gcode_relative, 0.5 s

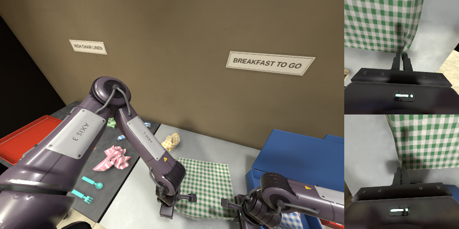R 277 -227 46, 1 1 -100, 100 3 1, 2. L 267 55 45, 2 0 -100, -100 -2 -2, 8. Base. Head 12 40. Camera 138 16 688, 75 16 -65, 21 -98 0

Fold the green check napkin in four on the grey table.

T1 G91 G1 X-21.0 Y-0.9 Z-20.8 A-0.2 B0.9 C0.4 S0.0
T2 G91 G1 X-20.4 Y-0.7 Z-20.2 A0.0 B1.2 C0.3 S4.3
